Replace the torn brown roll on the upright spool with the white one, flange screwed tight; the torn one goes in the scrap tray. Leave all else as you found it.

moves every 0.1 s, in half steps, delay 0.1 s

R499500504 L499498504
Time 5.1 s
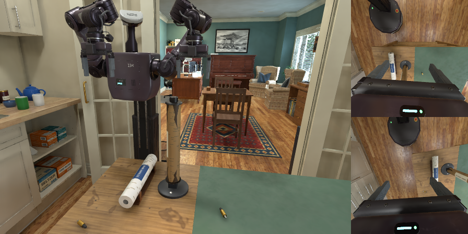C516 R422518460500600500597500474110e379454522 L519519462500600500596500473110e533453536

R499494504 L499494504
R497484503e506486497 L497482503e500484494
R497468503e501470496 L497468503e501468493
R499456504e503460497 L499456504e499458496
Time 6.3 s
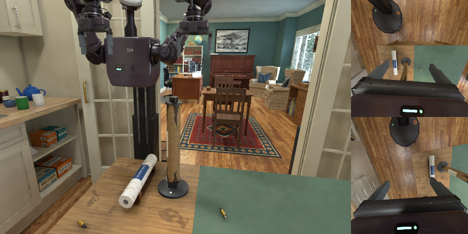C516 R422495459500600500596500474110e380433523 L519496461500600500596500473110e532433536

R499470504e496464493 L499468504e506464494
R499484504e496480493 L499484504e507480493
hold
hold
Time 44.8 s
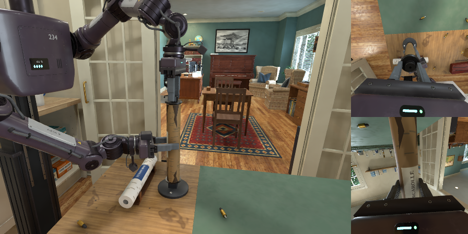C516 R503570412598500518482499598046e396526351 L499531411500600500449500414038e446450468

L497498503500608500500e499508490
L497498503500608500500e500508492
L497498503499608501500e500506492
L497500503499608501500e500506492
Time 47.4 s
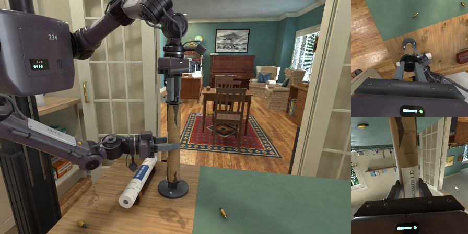C516 R503570412598500518482499598046e396526351 L499531411500600500465500406026e448454468

L496498504501390499500e499510490
L496498504500390500500e500510489
L497498506500392500500e497504486
L496498504500392500500e497504489
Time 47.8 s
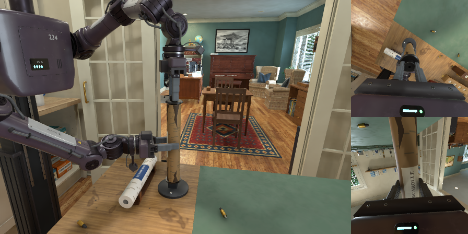C516 R503570412598500518482500598046e396526351 L499531411500600500537500407026e448454468

L496498504500392500500e497506486
L496498504501392501500e497510486
L496498504501390501500e497510486
L494498503500392500500e499508487
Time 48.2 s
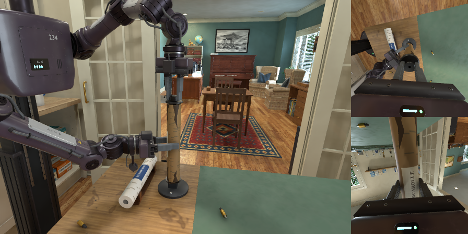C516 R503570412598500518482500598046e396526351 L500531411500600500594500465026e448454468

L493498504500392500500e499506490
L494498506500392500500e499506490
L496498504500392500500e497508489
L496498504500390500500e497508486
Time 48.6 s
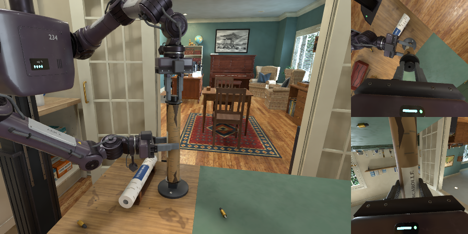C516 R503570412598500518482500598046e396526351 L500531411501600500584499555026e448454468

L494496503500392500500e499508487
L494498503500392500500
L494498503500412500500e504520487
L497496503499450501500
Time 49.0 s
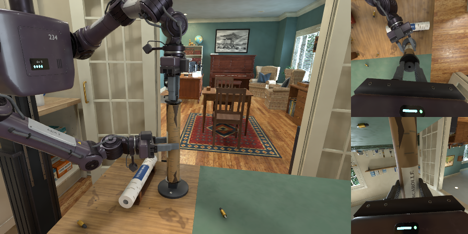C516 R503570412598500518482500598046e396526351 L499531411500600500525499597026e448455467

L497490503500480500500
L494486503500494500500
L494482503e489492489
L494480503e487488487
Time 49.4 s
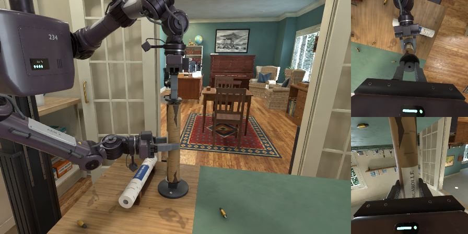C516 R503570412598500518482499598046e396526351 L500529411500600500501500600026e448455467

L494484503e489494486
hold
L496498504
hold
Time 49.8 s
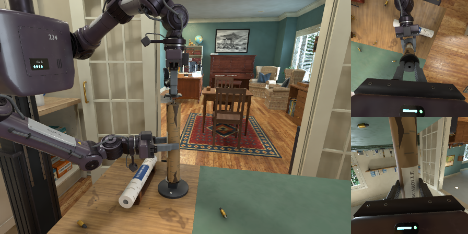C516 R503570412598500518482499598046e396526351 L499526411500600500501500600026e446452466

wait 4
L496500504
hold
hold
hold
L497500523
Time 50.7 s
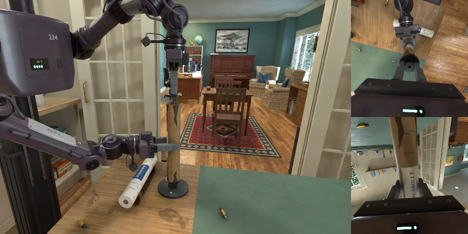C516 R503570412598500518482499598046e396526351 L500526411500600500501500600026e446452466

R497498503 L500500545
L504498566
L507498581
L508498588
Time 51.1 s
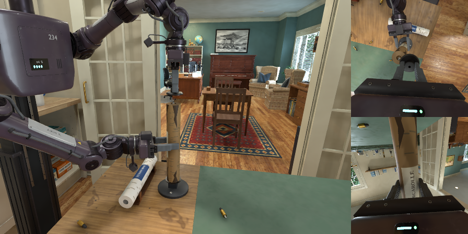C516 R503570412598500518482499598046e396526351 L501526421500600500501500600026e449450476

R497494503 L509498589
R497472500 L508498585e504492561
R497444500 L505498576e500492551
R497420500 L504498561e500496537
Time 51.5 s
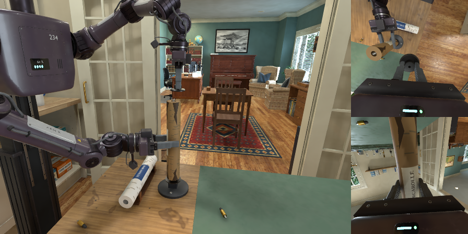C516 R503566412598500518482500598046e396525350 L504526441500600500501500600026e452447494

R497404500 L501498544
R499396499e502448467 L498498521
R497398500e497450469 L497498506
R497396500e496452473
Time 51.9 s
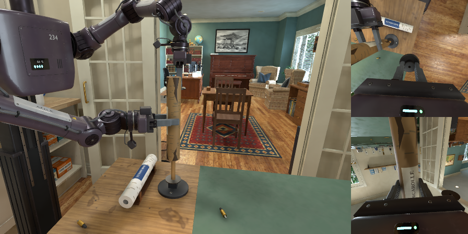C516 R503545412598501518482500598046e396515343 L505526449500600500502500600026e451446502

R499396499e496450476
R497394500e496452479
R497396503e492456480
R499396501e493462484
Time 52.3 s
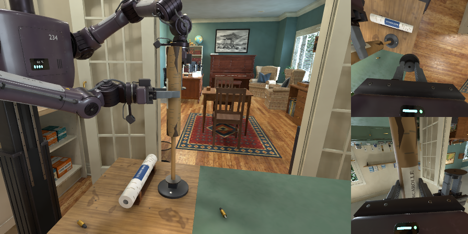C516 R503523412598500518482500598046e394503336 L505526448500600500501500600026e451446502

R497396500e492460486
R496400499e494462489
R497404500e494464491
R497420500
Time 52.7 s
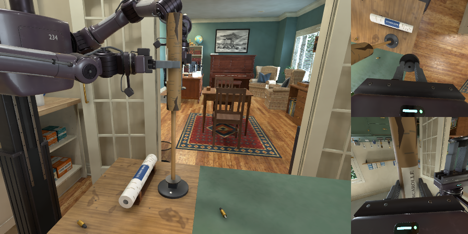C516 R503501412598500518482500598046e392494333 L505526448500600500501500600026e451446502

R497438500
R497466500
hold
hold
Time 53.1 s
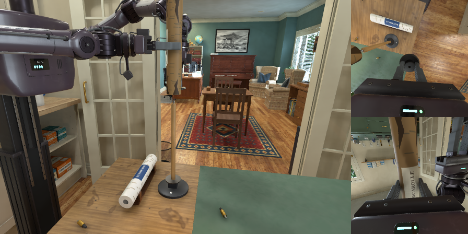C516 R503490412598500518482500598046e391490332 L505526448500600500501500600026e451447502

hold
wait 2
L496498499
hold
hold
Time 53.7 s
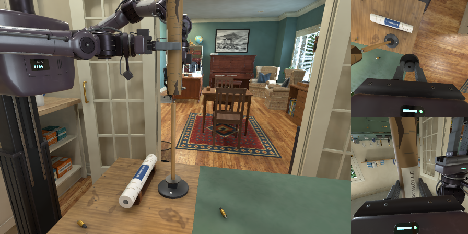C516 R503490412598500518482500598046e391490332 L505526448500600500501500600026e451447501

hold
R483500483493494504500
R466504463486488511500
R455512449480484517500e435474463
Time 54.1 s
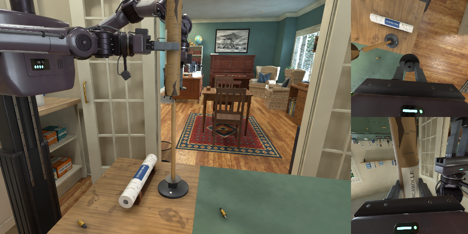C516 R501491410598504521479503598046e389490330 L505526448500600500501500600026e451447501

R449526443477482520500e429472466
R451544445477480523500
R455556449477480523500
R456564450476482521500
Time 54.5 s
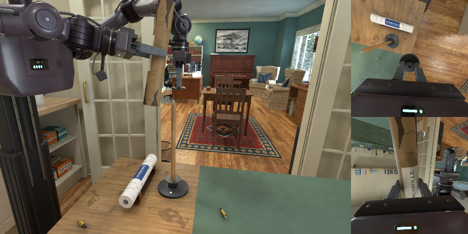C516 R491499397592523533464515592046e373485323 L504525448500600500501500600026e451447501

R458566452476482521500
R458566452477480523500
R455566449477480523500 L497498503
R454566450476482521500e477494497
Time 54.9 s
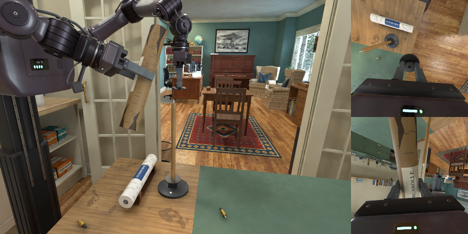C516 R481514386580545539447523582046e361485319 L505526448500600500501500600026e451447501

R455564449476482521500e484492499
R455564449476480521500e490494499
R454568450477480523500e493494499
R455566449477482523500
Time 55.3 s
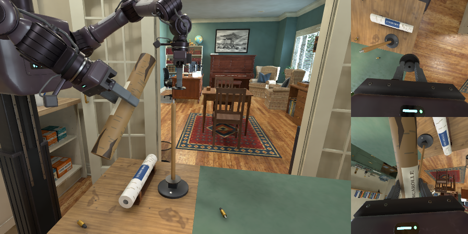C516 R471530374565564540431527567046e356483319 L505525448500600500501500600026e451446501

R455562446476482521500
R455562449476482521500
R452566449476482521500
R454562447476480521500
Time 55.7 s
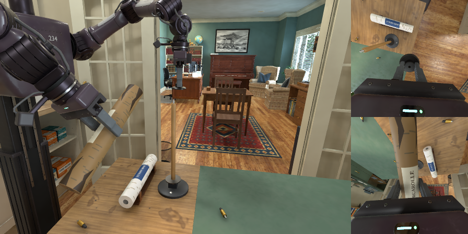C516 R462545362548581535418526551046e355483319 L505525448500600500501500600026e451447501

R454562447476480521500
R454562447476482521500
R454562445476482521500
R454562445476482521500e531494506
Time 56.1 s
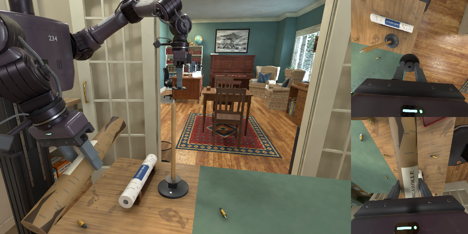C516 R452560349529592525408519534046e358483319 L505525448500600500501500600026e451447501

R452560446476482521500e537494509
R454558445476482521500
R455558446476482521500
R459552453479484518500
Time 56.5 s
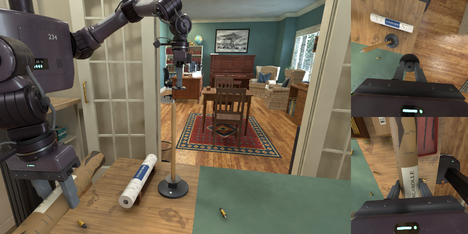C516 R441574336510599510402508517046e363482320 L505525448500600500501500600026e451446501

R469538463483486514500
R480520480490492510500
hold
hold
